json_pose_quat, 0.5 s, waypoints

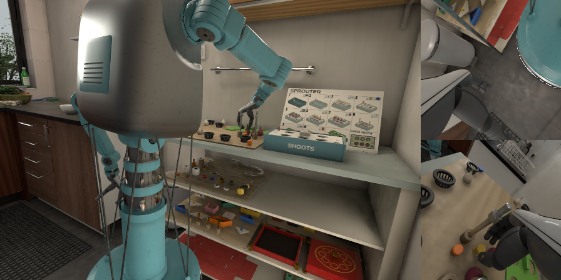R 562 -94 818, 0 -8 -100, 6 100 -7, 25, tips 15 26 124, 24 67 125, 6 67 125. L 28 341 444, -54 17 -83, -84 -1 54, 96, tips 15 12 123, 21 -106 124, 4 -106 125. Base. Camera -438 -659 1007, 76 61 -23, 63 -78 4
{"right": {"position": [0.562, -0.094, 0.818], "rotation": [0.001, 0.029, 0.999, -0.038], "gripper": 0.025, "thumb": [0.015, 0.026, 0.124], "index": [0.024, 0.067, 0.125], "middle": [0.006, 0.067, 0.125]}, "left": {"position": [0.028, 0.341, 0.444], "rotation": [0.142, 0.663, -0.689, -0.258], "gripper": 0.096, "thumb": [0.015, 0.012, 0.123], "index": [0.021, -0.106, 0.124], "middle": [0.004, -0.106, 0.125]}, "base": [0.000, 0.000, 0.000]}

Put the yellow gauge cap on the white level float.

{"right": {"position": [0.561, -0.095, 0.798], "rotation": [0.000, 0.029, 0.999, -0.033], "gripper": 0.012, "thumb": [0.016, 0.032, 0.124], "index": [0.024, 0.061, 0.125], "middle": [0.006, 0.058, 0.125]}, "left": {"position": [0.028, 0.341, 0.443], "rotation": [0.146, 0.665, -0.687, -0.255]}}
